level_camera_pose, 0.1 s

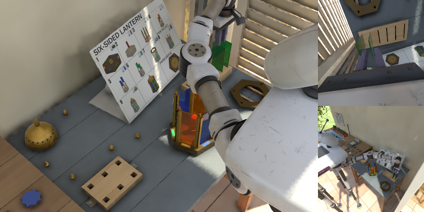R 238 947 1253, 0 100 0, -66 0 -75, 21. Base. Camera 1123, 1 72 69, 100 -1 0
R559737563500600500434500425021 B500500500

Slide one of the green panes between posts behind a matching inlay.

R559744563
